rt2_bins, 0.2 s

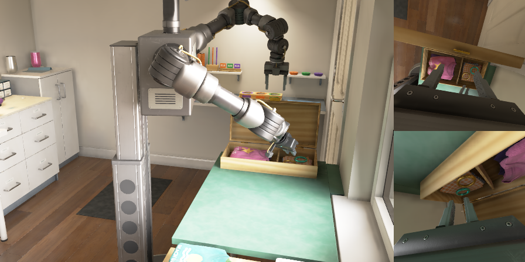R 563 209 107, 49 57 -66, -76 65 0, 22. L 505 402 366, 4 20 -98, 98 -21 0, 70. Base. Camera 209 -1473 742, -4 95 -31, 100 4 1

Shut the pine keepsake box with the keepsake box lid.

0 126 124 132 129 128 128 203 128 128 128 128 128 128 93 128 128 128
